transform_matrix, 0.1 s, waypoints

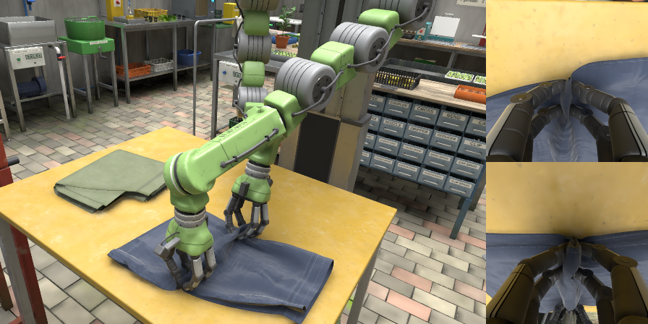R 439 26 23, 32 0 -95, 0 100 0, 4, tips 18 0 146, 18 20 145, -18 9 148, -18 -8 147. L 630 25 19, 0 0 -100, -1 -100 0, 3, tips 18 11 145, 18 -9 146, -18 -11 144, -18 8 145. Base. Camera 1070 405 593, -76 -47 -45, -56 83 7
right matrix: -0.946 0.004 0.325 0.439 0.002 1.000 -0.004 0.026 -0.325 -0.003 -0.946 0.023; gripper: 0.004; thumb: 0.018 0.000 0.146; index: 0.018 0.020 0.145; middle: -0.018 0.009 0.148; ring: -0.018 -0.008 0.147
left matrix: 1.000 -0.009 0.002 0.630 -0.009 -1.000 0.001 0.025 0.002 -0.001 -1.000 0.019; gripper: 0.003; thumb: 0.018 0.011 0.145; index: 0.018 -0.009 0.146; middle: -0.018 -0.011 0.144; ring: -0.018 0.008 0.145
base: 0.000 0.000 0.000

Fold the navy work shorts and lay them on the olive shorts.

right matrix: -0.947 -0.005 0.320 0.438 0.001 1.000 0.020 0.024 -0.320 0.020 -0.947 0.023; gripper: 0.000; thumb: 0.018 0.029 0.125; index: 0.018 -0.020 0.122; middle: -0.018 -0.035 0.114; ring: -0.018 0.035 0.114
left matrix: 1.000 -0.009 -0.001 0.629 -0.009 -1.000 0.003 0.025 -0.001 -0.003 -1.000 0.021; gripper: 0.001; thumb: 0.018 -0.017 0.129; index: 0.018 0.032 0.116; middle: -0.018 0.025 0.120; ring: -0.018 -0.030 0.118
base: -0.001 -0.001 0.000
